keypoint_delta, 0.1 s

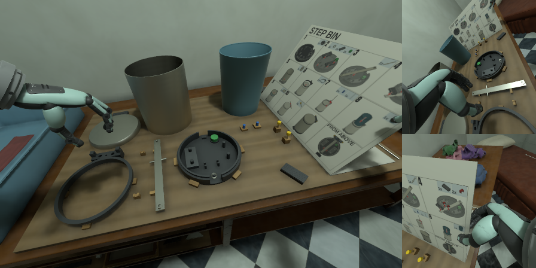R 392 231 250, -48 67 57, 86 49 15, 24, tips 13 21 104, 18 57 105, 4 57 105. L -227 187 224, 0 100 0, -70 0 -71, 41, tips 13 -12 104, 18 -67 106, 4 -66 105. Base. Camera 1202, -6 68 74, 100 9 0

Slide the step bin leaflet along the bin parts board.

R500500500505503501495497499t500503500i500496500m500496500 L500500500503500503497500497t500500500i500500500m500499500
